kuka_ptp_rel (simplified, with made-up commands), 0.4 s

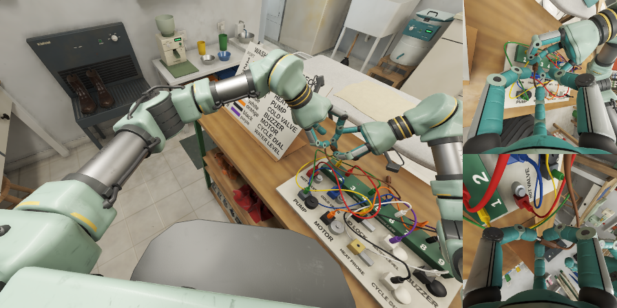R joints 41 41 -14 88 -134 130 71, 501 -262 955, 0 71 -71, 0 71 71, 12, tips 0 -14 131, 13 7 132, -12 7 131. L joints 78 3 -72 83 -115 73 -35, 500 -217 1031, 1 -70 -71, 0 -71 70, 34, tips 0 25 147, 22 -12 146, -22 -12 146. Torso joints 375. Base. Camera 102 7 1404, 62 7 -78, 12 -99 0

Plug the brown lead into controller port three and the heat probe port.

R: PTP_REL {A1 0.07, A2 -0.10, A3 -0.06, A4 0.14, A5 -0.11, A6 0.02, A7 0.19}
R: GRIP(0.0)
L: PTP_REL {A1 -2.23, A2 -1.55, A3 -1.74, A4 -2.14, A5 -1.06, A6 -2.45, A7 -0.42}
L: GRIP(24.0)
L: SET_thumb({thumb_x 0.0, thumb_y -4.0, thumb_z -1.0})
L: SET_index({index_x -4.8, index_y 2.1, index_z -1.1})
L: SET_middle({middle_x 4.7, middle_y 2.2, middle_z -1.1})
